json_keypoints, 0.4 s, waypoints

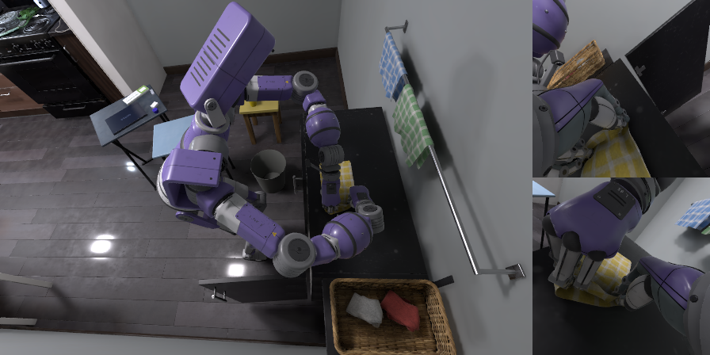R 539 -95 816, 1 20 -98, 1 98 20, 0, tips 13 42 123, 26 47 125, 5 48 125, -12 47 122. L 436 -114 818, 0 -1 -100, 1 100 -1, 0, tips 12 -43 125, 22 -46 124, 4 -51 126, -13 -47 122. Base. Camera 349 -537 1750, -14 52 -84, 99 3 -15
{"right": {"points": [538.0, -119.3, 933.1, 538.6, -104.9, 813.6, 538.7, -85.3, 817.6], "thumb": [13.2, 42.3, 123.4], "index": [26.2, 47.0, 124.6], "middle": [4.7, 48.0, 124.6], "ring": [-12.4, 46.6, 121.9]}, "left": {"points": [435.8, -113.2, 938.4, 435.6, -104.0, 818.3, 435.4, -124.0, 818.5], "thumb": [12.3, -42.9, 124.9], "index": [21.5, -45.7, 124.1], "middle": [4.4, -51.4, 126.4], "ring": [-12.8, -47.1, 121.5]}, "base": [0.0, 0.0, 0.000]}

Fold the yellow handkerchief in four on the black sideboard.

{"right": {"points": [537.5, -111.1, 942.8, 537.6, -102.2, 822.7, 537.7, -82.5, 825.8], "thumb": [17.3, 61.6, 115.4], "index": [19.7, 35.6, 119.7], "middle": [4.9, 42.6, 121.8]}, "left": {"points": [436.2, -108.3, 947.4, 435.4, -100.3, 827.2, 435.3, -120.3, 827.6], "thumb": [16.9, -66.9, 114.8], "index": [19.6, -35.5, 119.7], "middle": [4.6, -43.5, 122.8], "ring": [-12.6, -47.1, 121.1]}, "base": [0.1, 0.0, 0.000]}
